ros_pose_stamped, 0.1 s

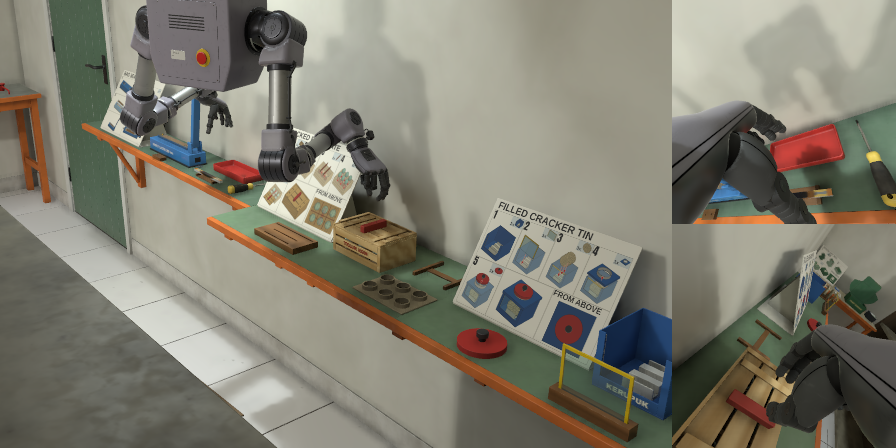R 222 -413 196, 1 -2 -100, -33 -94 2, 32, tips 15 23 124, 23 70 125, 5 71 125, -11 40 66, -27 38 59. L 487 386 228, 0 0 -100, -100 0 0, 96, tips 15 12 123, 26 -105 124, 5 -106 125, -16 -106 122, -40 -102 103. Base. Camera -1691 -1428 956, 80 48 -37, 52 -86 0
right_pose: {position: {x: 0.2221, y: -0.4134, z: 0.1963}, orientation: {x: 0.986, y: -0.168, z: 0.008, w: 0.011}}
right_gripper: {position: 0.0324}
right_thumb: {thumb_x: 0.0147, thumb_y: 0.0230, thumb_z: 0.1243}
right_index: {index_x: 0.0225, index_y: 0.0700, index_z: 0.1255}
right_middle: {middle_x: 0.0050, middle_y: 0.0707, middle_z: 0.1255}
right_ring: {ring_x: -0.0113, ring_y: 0.0398, ring_z: 0.0657}
right_little: {little_x: -0.0271, little_y: 0.0377, little_z: 0.0592}
left_pose: {position: {x: 0.4872, y: 0.3858, z: 0.2285}, orientation: {x: 0.707, y: -0.707, z: 0.000, w: 0.000}}
left_gripper: {position: 0.0960}
left_thumb: {thumb_x: 0.0150, thumb_y: 0.0120, thumb_z: 0.1231}
left_index: {index_x: 0.0259, index_y: -0.1054, index_z: 0.1244}
left_middle: {middle_x: 0.0050, middle_y: -0.1062, middle_z: 0.1253}
left_ring: {ring_x: -0.0161, ring_y: -0.1063, ring_z: 0.1217}
left_little: {little_x: -0.0397, little_y: -0.1020, little_z: 0.1032}
base: {forward: 0.0000, left: 0.0000, turn_left: 0.000}

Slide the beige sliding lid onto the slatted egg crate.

right_pose: {position: {x: 0.2222, y: -0.4133, z: 0.2016}, orientation: {x: 0.986, y: -0.169, z: 0.007, w: 0.011}}
right_gripper: {position: 0.0323}
right_thumb: {thumb_x: 0.0147, thumb_y: 0.0231, thumb_z: 0.1243}
right_index: {index_x: 0.0228, index_y: 0.0694, index_z: 0.1255}
right_middle: {middle_x: 0.0050, middle_y: 0.0708, middle_z: 0.1254}
right_ring: {ring_x: -0.0115, ring_y: 0.0398, ring_z: 0.0658}
right_little: {little_x: -0.0272, little_y: 0.0379, little_z: 0.0588}
left_pose: {position: {x: 0.4871, y: 0.3859, z: 0.2286}, orientation: {x: 0.707, y: -0.707, z: 0.000, w: 0.000}}
base: {forward: -0.0003, left: -0.0001, turn_left: 0.000}
